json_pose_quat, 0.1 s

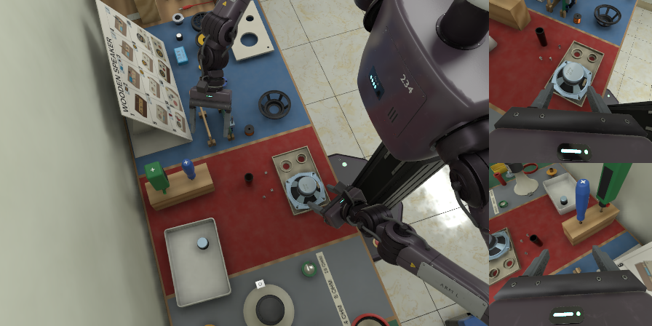R 487 -198 147, 30 64 -71, 90 -43 0, 85. L 240 74 97, 27 -61 -75, -92 -40 0, 65. Base. Camera 513 323 1149, -9 -36 -93, -96 29 -3
{"right": {"position": [0.487, -0.198, 0.147], "rotation": [0.205, -0.782, -0.492, -0.324], "gripper": 0.085}, "left": {"position": [0.240, 0.074, 0.097], "rotation": [0.194, 0.781, -0.514, 0.299], "gripper": 0.065}, "base": [0.000, 0.000, 0.000]}

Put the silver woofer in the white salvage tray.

{"right": {"position": [0.486, -0.198, 0.147]}, "left": {"position": [0.249, 0.043, 0.101], "rotation": [0.200, 0.771, -0.528, 0.294], "gripper": 0.084}}
